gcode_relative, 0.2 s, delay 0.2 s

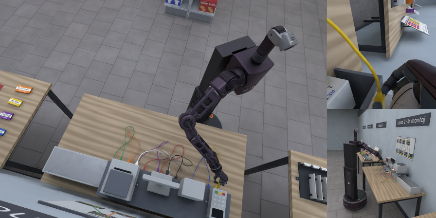R 522 -360 965, 56 -45 -70, 63 78 0, 5, tips 16 26 90, 15 49 92, 5 38 52, -8 37 47, -19 36 43. Base. Camera 426 -771 2210, -36 23 -90, 43 90 6

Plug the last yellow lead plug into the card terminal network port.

G91 G1 X1.7 Y-2.2 Z-0.5 A0.0 B0.0 C0.0 S0.0
